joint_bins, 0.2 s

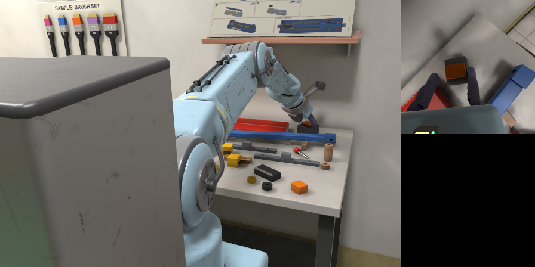R joints -4 75 -10 44 -43 34 -126, 878 -67 58, 58 -39 -71, -56 -83 -1, 57. Torso joints 528. Base. Camera -286 -228 454, 84 42 -35, 43 -90 -5

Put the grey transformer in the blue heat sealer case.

128 134 128 120 128 132 128 201 128 128 128 128
